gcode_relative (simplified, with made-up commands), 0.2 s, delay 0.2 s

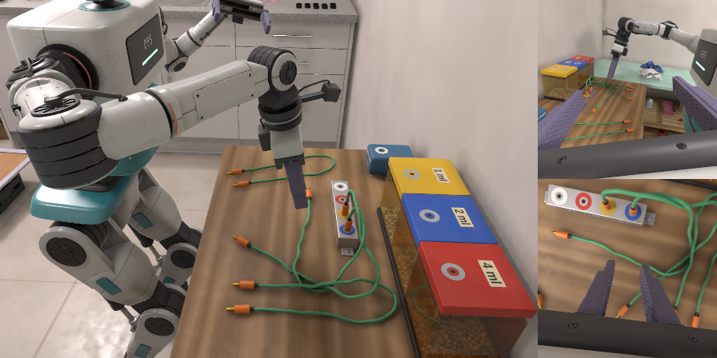R 490 -237 132, 21 11 -97, 11 -99 -9, 36. L 312 279 306, 19 -98 -7, -95 -20 24, 128. Base. Camera 482 -857 603, -7 81 -58, 100 9 1

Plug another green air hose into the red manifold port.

T1 G91 G1 X-14.2 Y-31.0 Z-4.3 A-1.4 B12.4 C-1.8 S36.4
